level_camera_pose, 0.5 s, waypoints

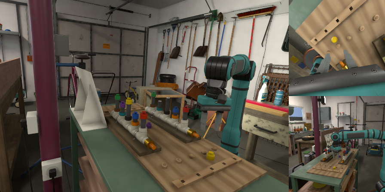R 265 246 611, 0 100 1, -100 0 -10, 43. Camera 376, 1 22 98, 100 -6 0
R566562403500600501400500490043

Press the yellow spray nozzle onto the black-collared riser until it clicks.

R569577396501600500401501483043
